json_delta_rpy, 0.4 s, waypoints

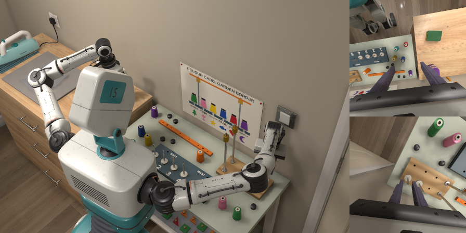R 549 -416 104, 0 0 -100, -21 98 0, 30. L 442 310 326, 9 -1 -100, 14 99 0, 90. Base. Camera -547 -761 1554, 57 43 -70, 56 -83 -6

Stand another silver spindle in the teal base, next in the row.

{"right": {"position": {"x": 0.0, "y": 0.0, "z": -16.0}, "rotation": {"roll": -0.1, "pitch": -0.3, "yaw": 0.7}}, "left": {"position": {"x": 0.1, "y": 0.0, "z": -0.3}}, "base": {"forward": -0.7, "left": 0.0, "turn_left": 0.0}}
